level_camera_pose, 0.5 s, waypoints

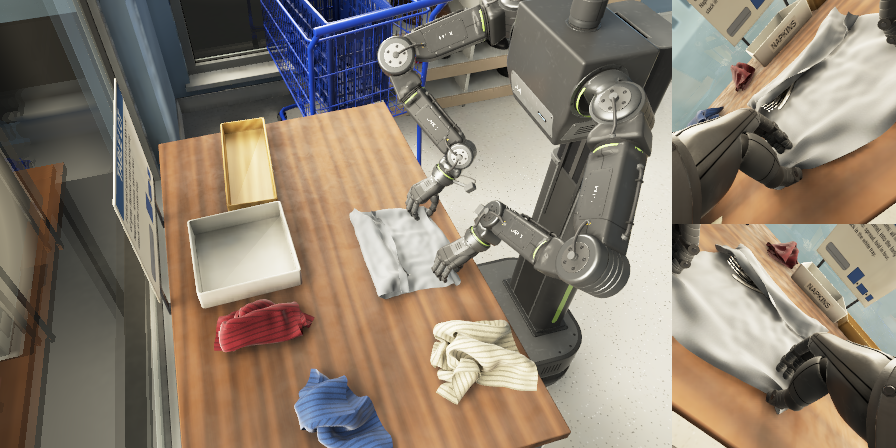R 199 1094 1029, -1 100 -1, -95 -1 -30, 25, tips 12 17 105, 18 55 105, 3 53 105, -11 54 102, -23 59 92. L 241 1094 838, -1 100 0, 98 1 20, 26, tips 12 -16 105, 18 -53 105, 3 -56 105, -10 -55 102, -23 -58 92. Base. Camera 1906, -2 74 68, 100 3 0
R550773507499600499405499470025t500500500i500500500m500500500r500500500l500500500 L560773460499600500598501520026t500500500i500500500m500500500r500500500l500500500 B500500500

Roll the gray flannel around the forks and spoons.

R549774507499600499405499470000t501510499i500492500m500494500r500494500l500490500 L559774459499600500598501520010t500490499i500506500m500508500r500508500l500509500
